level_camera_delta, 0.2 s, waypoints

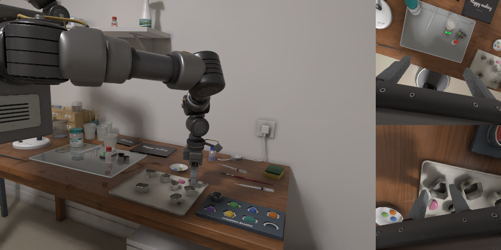R 46 413 902, 0 100 0, 3 0 -100, 45. L -467 49 1026, 7 97 25, 96 0 -28, 110. Base. Camera 1209, 1 22 97, 100 -6 0

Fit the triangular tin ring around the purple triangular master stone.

R499510500 L500500500 B500500500
